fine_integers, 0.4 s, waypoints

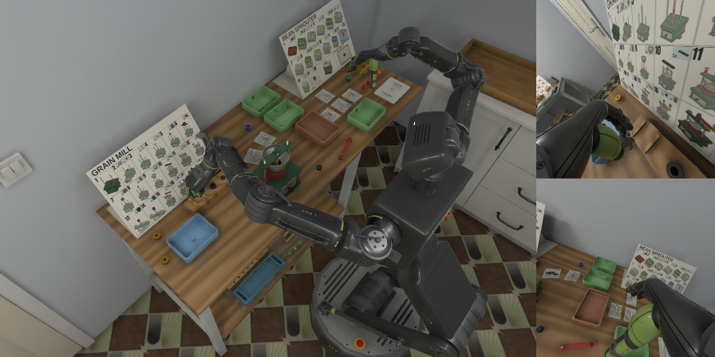R 435 -312 316, 4 25 -97, 98 -18 0, 96, tips 15 -12 123, 21 106 124, 4 106 125, -13 107 122, -28 104 102. L 645 339 96, 0 0 -100, -25 -97 0, 7, tips 15 -36 124, 24 -61 126, 6 -57 125, -10 -40 61, -21 -40 55. Base. Camera -87 765 1287, 40 -43 -81, -75 -66 -1
43459,-31239,31617,-22749,-18997,-2870,9600,1496,-1204,12306,2110,10565,12424,396,10633,12532,-1254,10669,12162,-2815,10436,10222,64465,33946,9621,-31142,4008,-14,746,1539,-3635,12430,2356,-6107,12551,640,-5655,12486,-985,-4030,6141,-2099,-3972,5542,0,0,0

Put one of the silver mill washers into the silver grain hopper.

43457,-31247,31593,-22744,-18986,-2868,9600,1492,-1200,12307,2112,10562,12425,393,10631,12533,-1256,10666,12164,-2816,10434,10224,58912,26331,20870,-30485,7697,60,0,1593,-4287,12165,2305,-5727,12370,620,-5342,12336,-985,-4030,5841,-2139,-4067,5263,-3,-12,0
